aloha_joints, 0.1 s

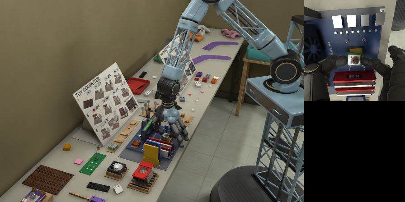R joints 33 46 27 120 -48 26 -101, 601 -103 25, 0 0 -100, -68 73 0, 32, tips 0 -29 158, 30 97 175, 0 26 160, -30 98 176. Torso joints 516. Camera 1098 1171 1015, -27 -82 -50, -95 30 1
[0.576, 0.798, 0.468, 2.090, -0.846, 0.455, -1.767, 0.21, 0.000, -0.029, 0.158, 0.030, 0.097, 0.175, 0.000, 0.026, 0.160, -0.030, 0.098, 0.176, 0.516]

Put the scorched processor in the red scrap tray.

[0.588, 0.787, 0.484, 2.091, -0.831, 0.469, -1.780, 0.11, 0.000, -0.025, 0.157, 0.030, 0.095, 0.176, 0.000, 0.020, 0.158, -0.030, 0.098, 0.176, 0.516]
